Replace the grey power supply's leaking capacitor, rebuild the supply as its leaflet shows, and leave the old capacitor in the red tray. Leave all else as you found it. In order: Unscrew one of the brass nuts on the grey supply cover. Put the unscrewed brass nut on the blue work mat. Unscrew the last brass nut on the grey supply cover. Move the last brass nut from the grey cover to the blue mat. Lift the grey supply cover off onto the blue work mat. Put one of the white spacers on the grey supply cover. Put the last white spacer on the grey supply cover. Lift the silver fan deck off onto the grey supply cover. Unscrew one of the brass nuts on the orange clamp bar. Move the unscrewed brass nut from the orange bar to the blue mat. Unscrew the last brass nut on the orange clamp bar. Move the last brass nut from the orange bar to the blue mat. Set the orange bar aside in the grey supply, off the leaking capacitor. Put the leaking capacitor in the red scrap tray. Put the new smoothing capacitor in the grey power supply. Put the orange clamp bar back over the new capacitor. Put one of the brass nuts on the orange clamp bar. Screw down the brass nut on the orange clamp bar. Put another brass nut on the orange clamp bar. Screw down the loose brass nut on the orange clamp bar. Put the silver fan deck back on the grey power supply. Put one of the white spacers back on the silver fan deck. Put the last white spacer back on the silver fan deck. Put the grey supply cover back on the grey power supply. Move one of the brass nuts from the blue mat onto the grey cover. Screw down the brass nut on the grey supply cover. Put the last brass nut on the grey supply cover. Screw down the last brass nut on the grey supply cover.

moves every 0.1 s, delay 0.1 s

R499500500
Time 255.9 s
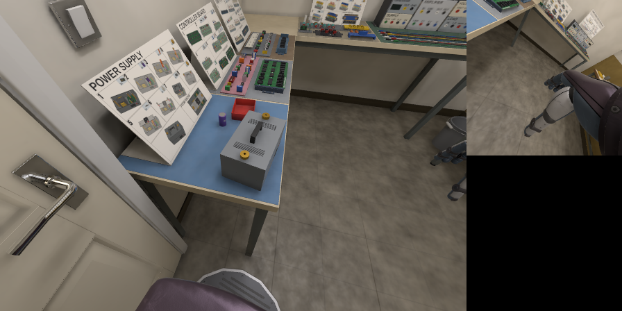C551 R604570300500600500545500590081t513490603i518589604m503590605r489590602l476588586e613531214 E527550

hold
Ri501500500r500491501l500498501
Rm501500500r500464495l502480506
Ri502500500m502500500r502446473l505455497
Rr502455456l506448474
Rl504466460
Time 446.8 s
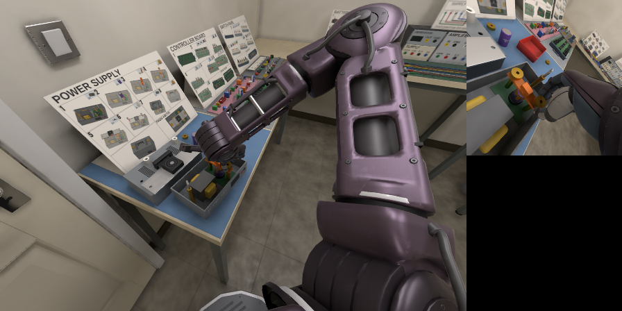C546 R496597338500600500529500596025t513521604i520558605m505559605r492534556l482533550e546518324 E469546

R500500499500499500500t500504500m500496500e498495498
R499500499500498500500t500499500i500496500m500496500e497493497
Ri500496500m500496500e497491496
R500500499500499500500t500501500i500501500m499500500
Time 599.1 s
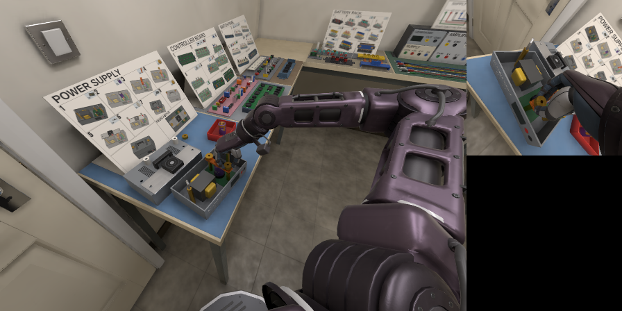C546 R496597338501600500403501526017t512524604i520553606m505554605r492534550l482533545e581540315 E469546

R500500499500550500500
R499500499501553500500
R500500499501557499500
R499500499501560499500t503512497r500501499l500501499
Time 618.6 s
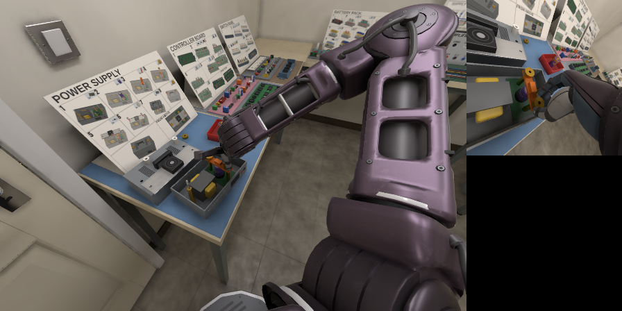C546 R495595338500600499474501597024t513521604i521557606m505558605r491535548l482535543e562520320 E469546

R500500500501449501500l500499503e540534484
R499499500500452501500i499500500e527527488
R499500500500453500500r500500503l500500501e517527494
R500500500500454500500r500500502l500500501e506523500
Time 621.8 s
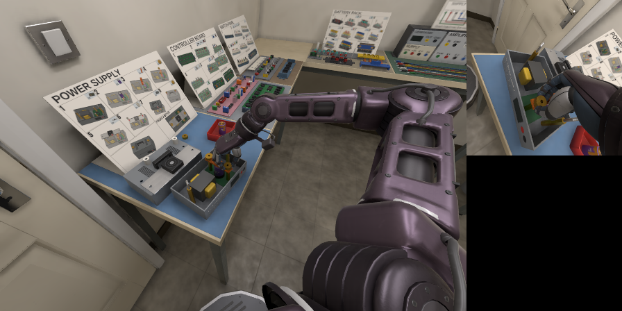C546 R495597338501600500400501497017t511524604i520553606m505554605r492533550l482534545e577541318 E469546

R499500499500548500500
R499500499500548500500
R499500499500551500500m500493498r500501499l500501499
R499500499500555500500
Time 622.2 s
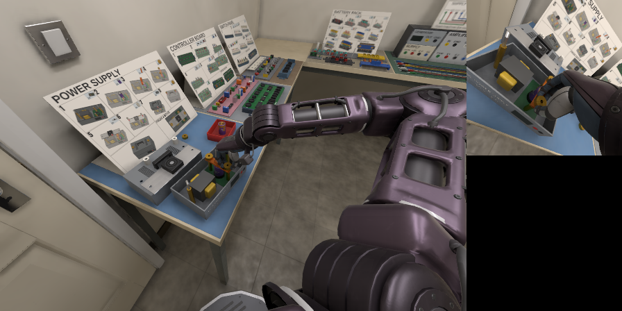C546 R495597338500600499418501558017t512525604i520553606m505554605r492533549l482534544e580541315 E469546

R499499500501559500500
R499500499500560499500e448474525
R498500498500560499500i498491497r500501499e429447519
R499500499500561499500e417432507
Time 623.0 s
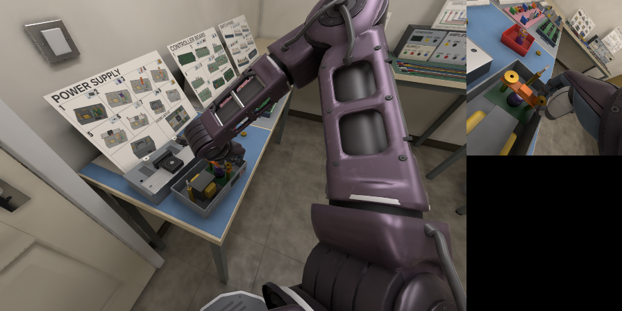C546 R496597338499600500559501581017t513525604i520553606m505554605r492535547l482535543e537513323 E469546

hold
Rt502512497i499492498
Rt501510497i499494498m500495498r500501500
R499499498500499499500t500506499i499496499m500497499
R499499498500497500500t500501500i500499500m500499500r500499500
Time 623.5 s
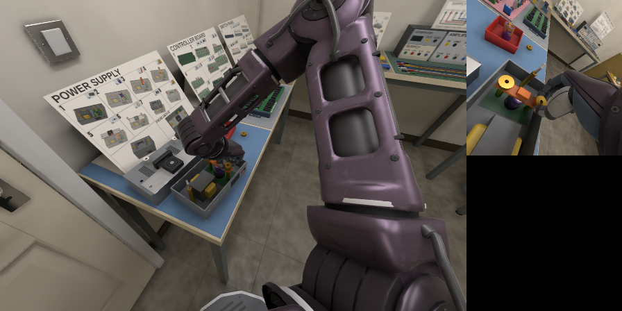C546 R496597338500600500567500574017t514524605i520553606m505554605r491536547l482535543e531510321 E469546

R499498499500487500500t500498500i500502500m500502500r500499500
R500494499500466500500t500496500i500503500m500503500
R500492499500447500500i499503500m500503500e551504497
R500494498500438500500e570519498
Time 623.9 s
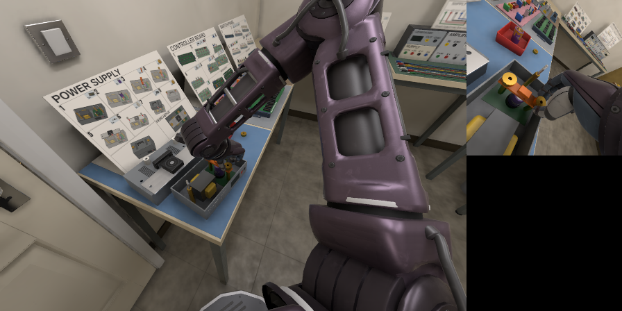C546 R496597338500600500550500587021t514522605i520555606m505556605r491535547l482535543e536509321 E469546

R500498498500436501500i500502500m500501500r500499502l501499502e582540498
R499500499500439501500t499500500r500499505l500498504e583556494
R500500500501441501500r500499504l500498505e574560487
R500500500501446500500l500499502
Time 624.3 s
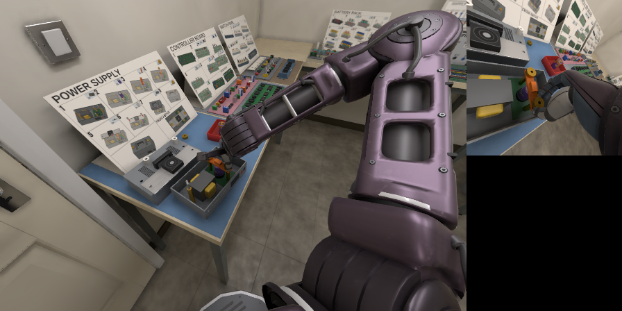C546 R495595338500600499459501591026t513520605i520558606m505558605r492534550l482533545e571528319 E469546

R500499500501450500500r500500502l501500501e536531485
R499499500500453501500l501500501e523528490
R499500500500453501500r500500502e515526495
R500500501500453501500r500500502l500500501e505523501
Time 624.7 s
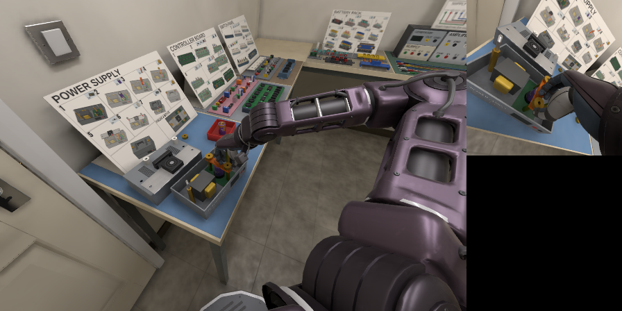C546 R495595338501600499411501545026t513520605i520558606m505558605r492534553l482533548e581539315 E469546

R500500500501452500500l500500501
R499500499500448500500r500500502l500500501
R498500499500444500500l500500501
R498500499500439500500l500500501
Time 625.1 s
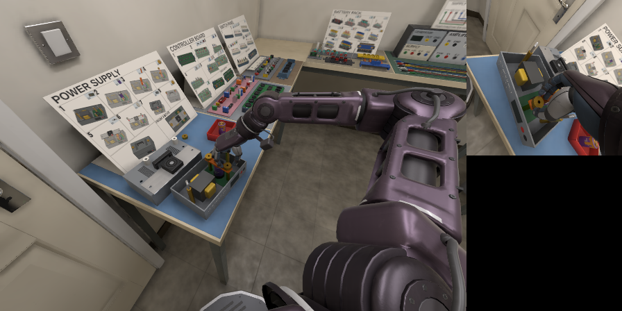C546 R496595338501600500402501480026t513520605i520558606m505558605r492534555l482532549e575542319 E469546

R499501498500439501500
R499503498500447501500
R499505498500455501500e464492515
R499505498500462500500e462475511
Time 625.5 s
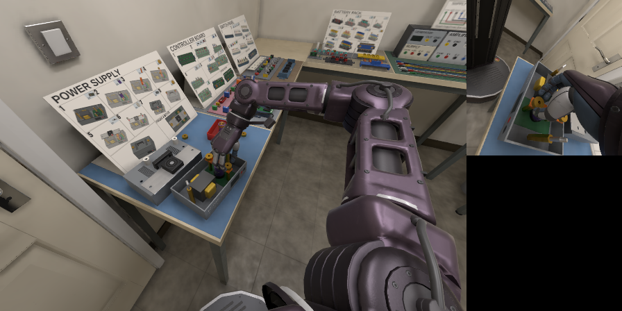C546 R495596338500600500443500418026t513520605i520558606m505558605r492534555l482532550e561543327 E469546

R499502499501476500500e472474506
R500500500501490499500
hold
hold
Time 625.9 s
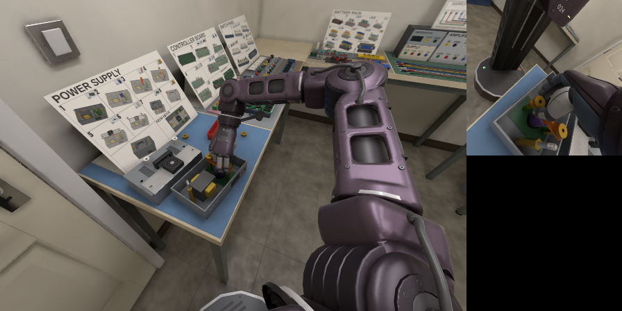C546 R496597338500600500468500405026t513520605i520558606m505558605r492534555l482532550e554536329 E469546

Rt500502500i500497500m500498500
R499499499500501500500t500506500i500493500m500495500
Rm500495500
R499500499500502500500t500505500i500493500m500494500
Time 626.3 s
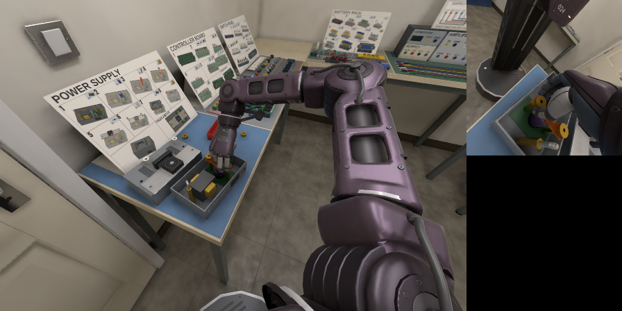C546 R496597338500600500468500405020t513523605i520555606m505555606r492534555l482532550e554536328 E469546

Rt500503499i500496499m500498499
R500500499t501509497i499494498m500496498r500500499l501501499
R500500499500503500500t501515495i498492497m500495497r500500497l501500498
R500500499500513500500t501516495i498491497m500494497
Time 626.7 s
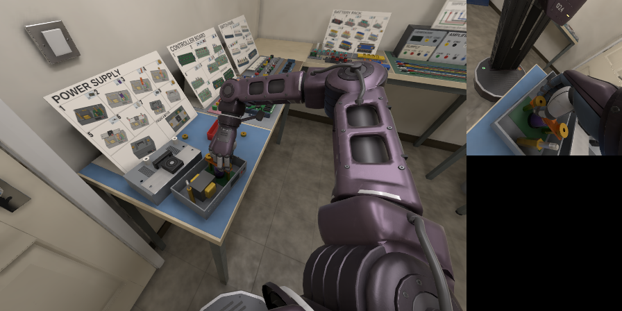C546 R495597338500600500466500406017t513523605i520553606m505553605r492534555l482533549e554536328 E469546

R500499499501526500500l501500498
R500499499501542500500t502515496r500500498l501500498
R499500499500553500500r500500498e544513482
R499499499500559500500t503515496r500500498l500500498
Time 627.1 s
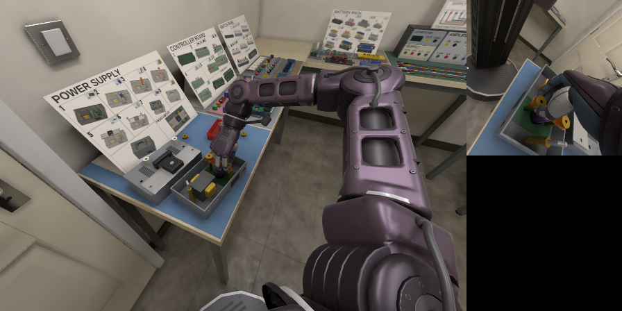C546 R496598338501600500438501421017t512524604i520553606m505554605r492534552l483533547e562537326 E469546

R500499499500560501500e540511477
R500499499500556501500r500500498l500500498
R499500499500552500500e524507484
R499500498500549500500
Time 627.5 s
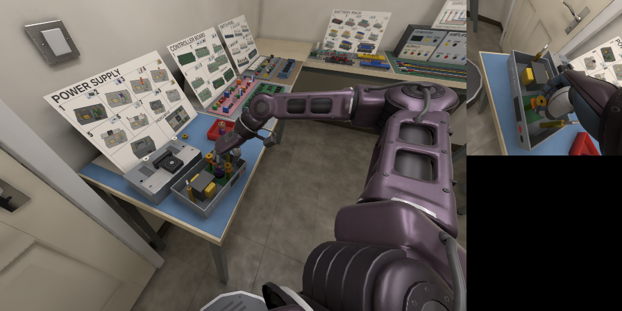C546 R496597338500600500400500497016t512525604i520553606m505554605r492534550l482533545e579541316 E469546

R499500499500548500500r500501498l500501499e509513495
R499500499500549500500
R500500500500553500500t505515496
R499500500500556500500
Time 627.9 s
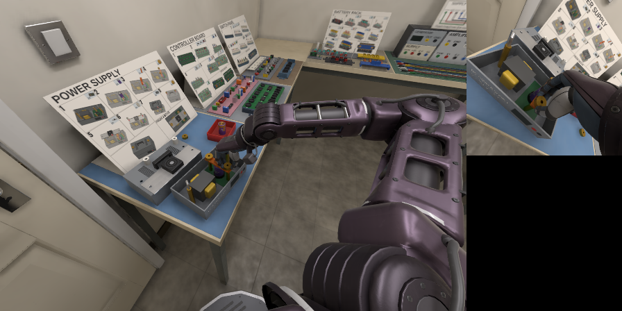C546 R495597338500600500419500559016t511525604i520553606m505554605r492534548l482534544e580544316 E469546

R499499500500556500500e465488522
R498500499500555500500e451468524
R497500498499556499500e432438519
R499499499500559498500e418423509
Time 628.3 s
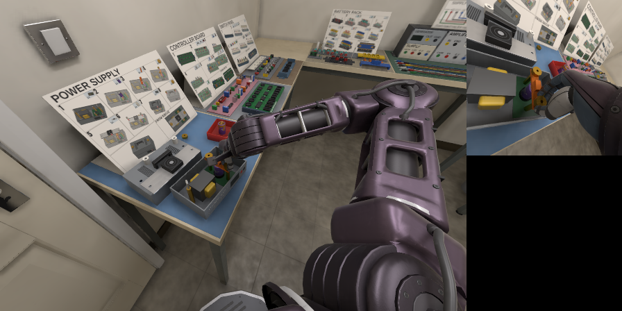C546 R495597338498600499480501598016t511525605i520553606m505555605r492534548l482534543e562532324 E469546

R500499500500561497500t506514496m500491497r500501499l500501499e414431497
R501499500501562497500e420449489
R500499499501547498500e442469488
R500499499501525499500
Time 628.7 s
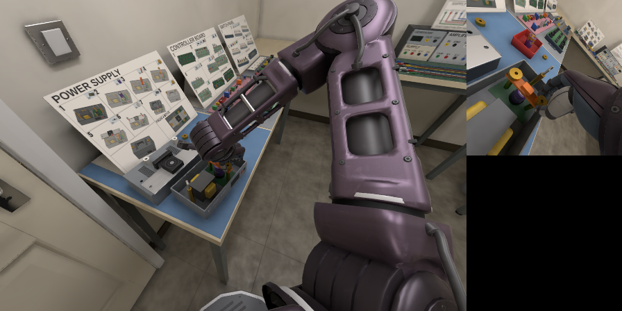C546 R496597338499600500556501583016t513525605i520554606m505554605r492535547l482535543e533511322 E469546

hold
hold
R499499499
Rt501510497i499492498m500495499
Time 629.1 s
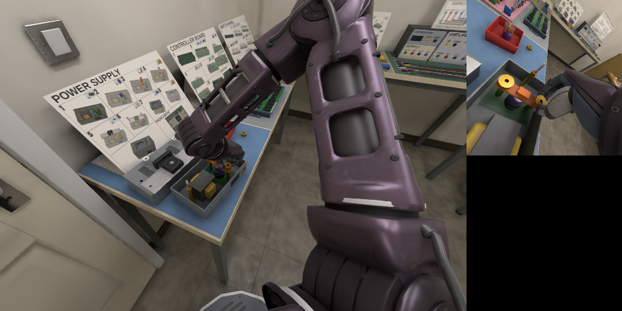C546 R496597338500600500566500575016t514525605i520554606m505554605r492535547l482535543e531510321 E469546

R499499500500498500500t500503499i500498499m500499499
R499498500500491500500t500499500i500501500m500501500
R499495500500470500500t500497500i500504500m500503500
R499492499500450500500t500496500i499505500m500505500e546501497
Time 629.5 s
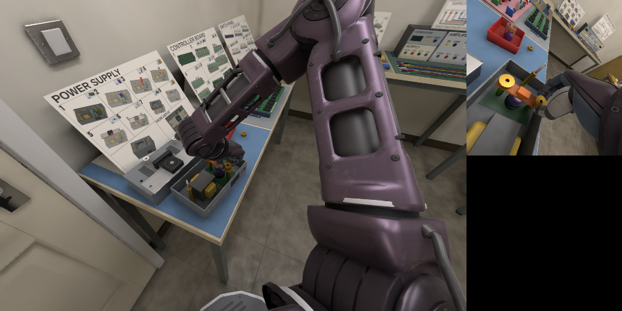C546 R496597338500600500563500578018t514523605i521555606m505555605r492535547l482535543e532510321 E469546

R500494498500438500500e567515498
R501497498500437500500i500503500m500501500r500500501l500500501e579535498
R500499499500438500500t499500500i500501500r500499503l500499503e584554494
R500500499501441500500i500499500r500499506l500498506e575562489
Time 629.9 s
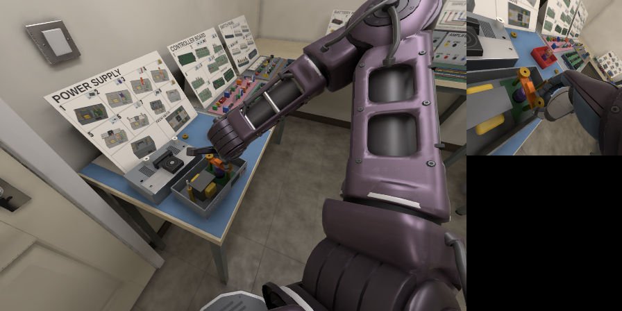C546 R495595338500600499482501598027t514520605i520560606m505559605r492535547l482535543e563521320 E469546

R500500500501446501500
R500500500500450501500l500500503e537530484
R499500500500452501500r500499502l500500501e525525488
R499500500500454500500r500500502l501500501e515526495
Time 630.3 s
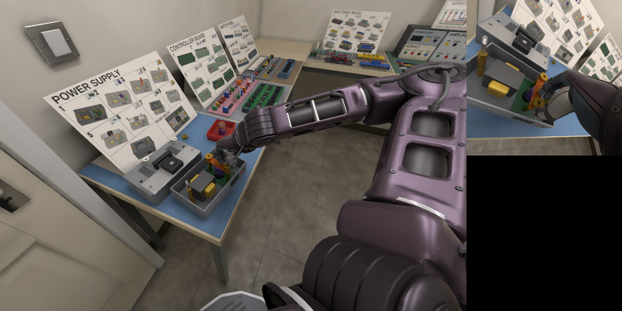C546 R495595338501600499421501561025t513520605i520558606m505558605r492534553l482533548e579536315 E469546

R500499501501454500500l501500502e507524500
R500500500501452500500e497519506
R500500499500448500500r500500501l500500501
R499500499500445500500
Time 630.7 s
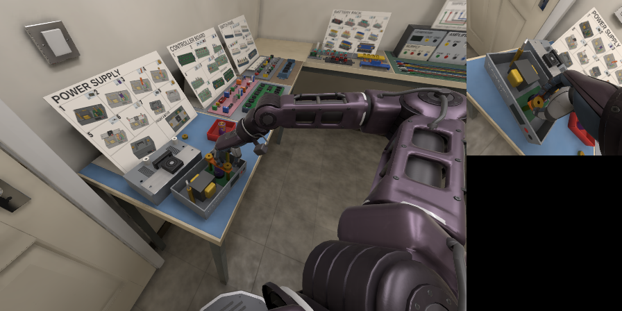C546 R496596338501600500400501501025t513520605i520558606m505558605r492534555l482533550e578543317 E469546

R498500499500440501500
R498501498500439501500
R498503498500445501500e460498521
R499505498500451500500e460489517
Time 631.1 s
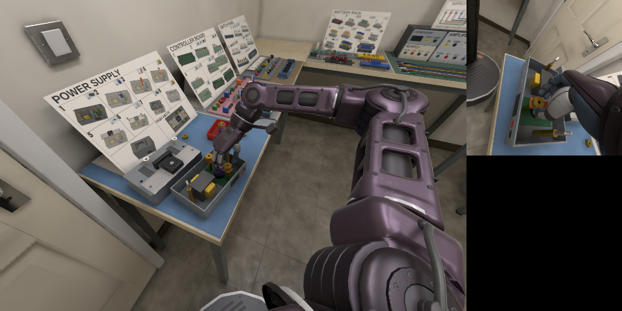C546 R495596338500600500429500430025t513520605i520558606m505558605r492534555l482533550e565544325 E469546

R499505499500459500500e460475512
R500502499500474500500e472476506
hold
hold
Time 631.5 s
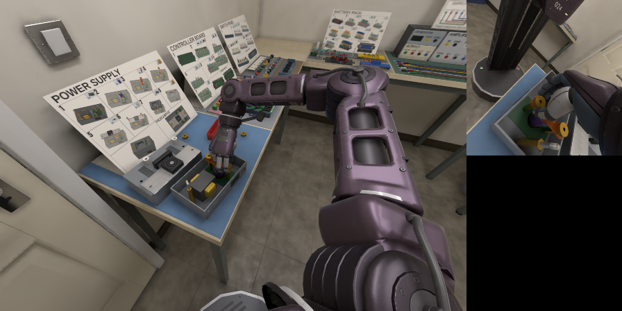C546 R496597338500600499468499405025t513520605i520558606m505558605r492534555l482533550e554536328 E469546

hold
Rt500502500i500497500m500498500
Rt500506500i500492500m500495500
R499500499501501500500m500495500
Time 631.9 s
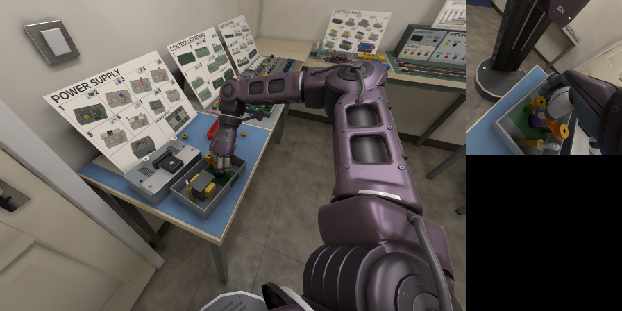C546 R496597338500600499468499405023t513521605i520557606m505557605r492534555l482533550e554536328 E469546

R499500499501502500500t500501500i500492499m500495500
Rt500503499i500495498m500499499
R500499499500502500500t500509498i499494498m500497499r500500499l500500499
R500500500500504500500t501515496i498492498m500495498r500500497l500500498
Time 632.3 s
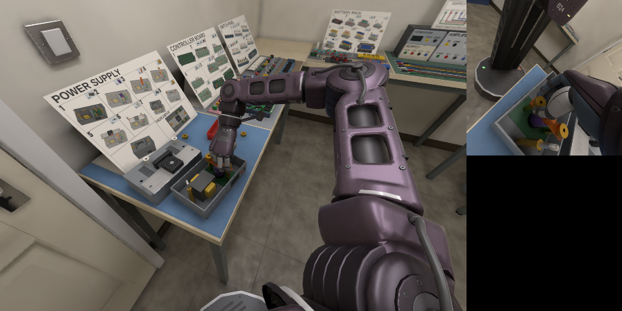C546 R495597338500600500467500406019t513522605i521552606m505554605r492534555l482533550e554536328 E469546

R499499500500513500500t501518494i498491497m500493497
R499499499500525500500t502516495i498490497l501500498
R499500499500541500500r499500498l501501498
R500500499500553500500r499500498e544513482
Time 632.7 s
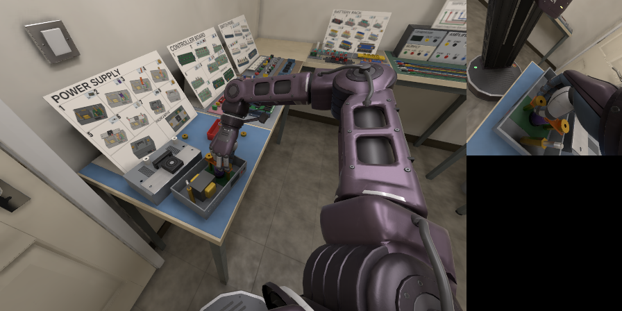C546 R495597338500600500445500416017t512524605i521553606m506554605r492534553l482533548e562537326 E469546

R500499499500559500500r500500498l500500498
R500499499500560500500e541513477
R500499499500556500500r500500498l500500498
R500499499500552500500
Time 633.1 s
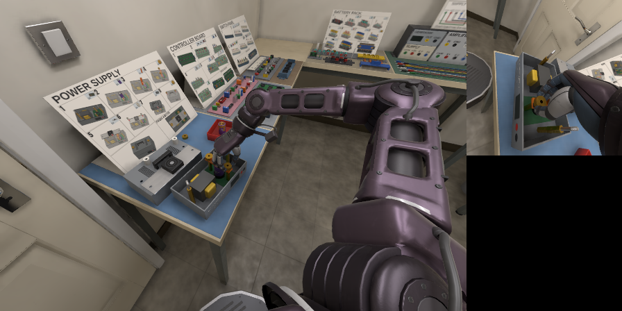C546 R496598338501600500402501480017t512524604i521553606m506554605r492534550l482533546e578541318 E469546

R499500499500549500500e514507490
R499500500500549500500t505515496m499492497r500501498l500501498
R500501501500550500500
R500501502500553500500
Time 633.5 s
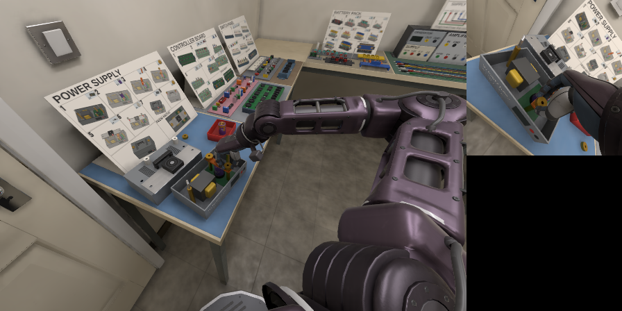C546 R495597338500600500411500545016t511525604i520551606m506556606r492534548l482534544e581543316 E469546

R501501502500556499500
R501501502500557499500
R500501501500555499500t503513496m499488496r500501499l500501500e451472524
R502500501501542499500e455463516
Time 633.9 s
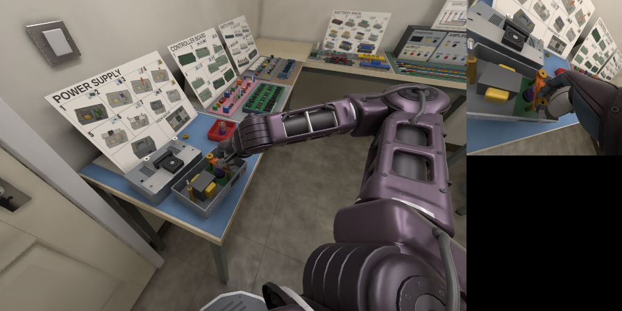C546 R495598338499600499464500593014t513526604i520550605m506556606r492535548l482535543e569538323 E469546

R504499502501523498500
Rt500511496i499498499m499488495
Rt497510497i500498500m499487495
hold
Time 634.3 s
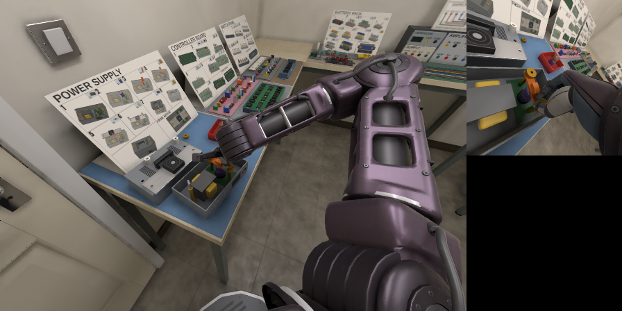C546 R495597338498600500491500600009t518529604i520546604m506555606r492536547l482535543e563532325 E469546

Rt496513495i499496498m498486493
Rt497522490i498492496m498482491e499495499
Rt497523490
R506500499m499481490e498491498
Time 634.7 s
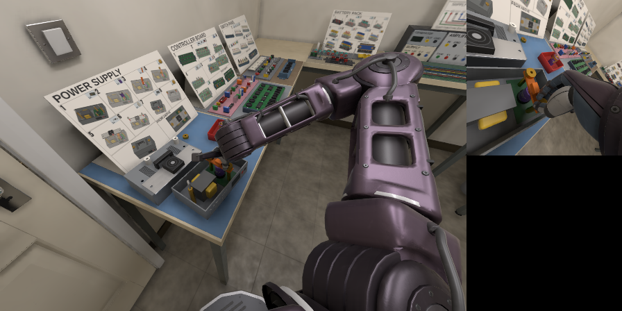C546 R495597338498600500491500600006t518531603i520545604m506554605r492536547l482535543e562531324 E469546

Rt495520491m499480490e498492498
Rt496514493i498491496m498485493
R506502498500504498500i498490496
R506502497499511498500e487492502
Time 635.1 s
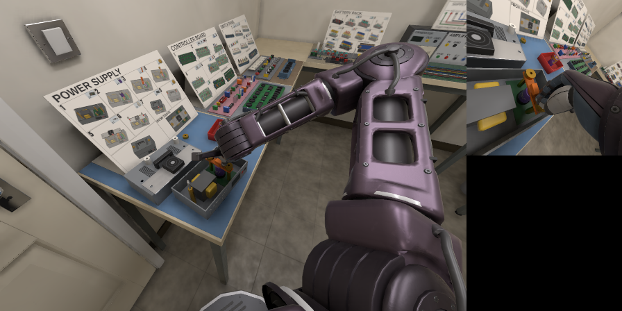C546 R495597338498600500491499600000t521540600i519544604m501552605r492536547l482535543e561528324 E469546

R505502497499519498500e475482503
R505502498499523498500t494514493m499484493e468476501
R505502497500525498500i496488495e465475500
R505501496499525498500e466478498
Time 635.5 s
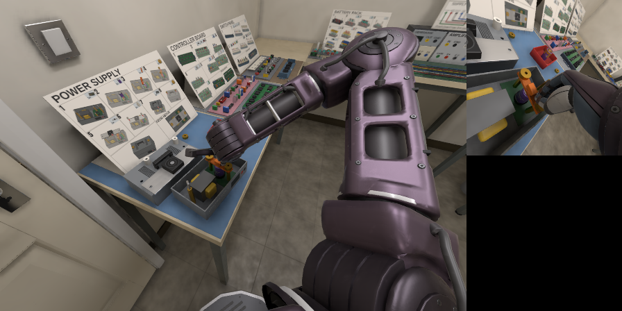C546 R495597339498600500515500599000t522542599i521545605m506552605r492536547l482535543e550520324 E469546

R504501495499525498500i496487495e467482498
R504501495499525498500i497487494m499484493e468484496
R505501494499525497500i498486494e467483494
R505501494499525497500e467482492
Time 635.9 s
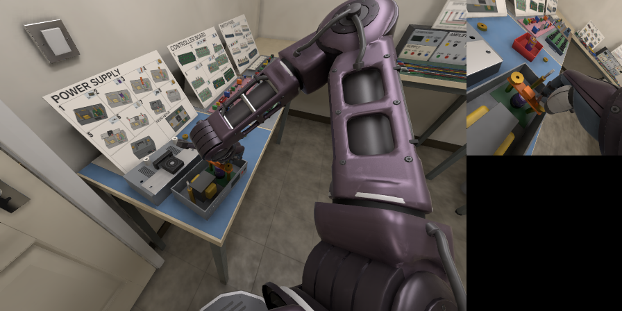C546 R495597339498600501546500589000t521542600i519546605m506553605r492536547l482535543e538513322 E469546

R504501494499522498500t495513493e470484492
R502500494499514499500m498483493e480491494
R501501494499507499500
Rm499483492
